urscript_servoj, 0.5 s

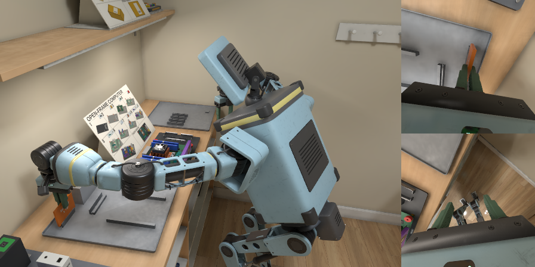R joints 128 53 -78 126 -78 101 -86, 410 -221 113, 0 0 -100, -33 -94 0, 70. L joints 137 69 -101 54 -87 95 -78, 505 668 77, -1 0 -100, 88 47 -1, 6. Torso joints 317. Base. Camera -310 963 786, 52 -70 -50, -80 -60 2
servoj([2.2392, 0.9314, -1.3682, 2.1985, -1.3587, 1.7625, -1.5086]) # right
rq_move(94) # right
servoj([2.3925, 1.2129, -1.7665, 0.9379, -1.5240, 1.6556, -1.3634]) # left
rq_move(242) # left
set_torso([0.317])
set_base([0.000, 0.000, 0.0000])

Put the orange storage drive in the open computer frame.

servoj([2.2376, 0.9316, -1.3692, 2.1986, -1.3604, 1.7615, -1.5091]) # right
servoj([2.5432, 1.1884, -1.7048, 1.0801, -1.5544, 1.8483, -1.3022]) # left
rq_move(255) # left
set_base([0.000, 0.000, -0.0002])
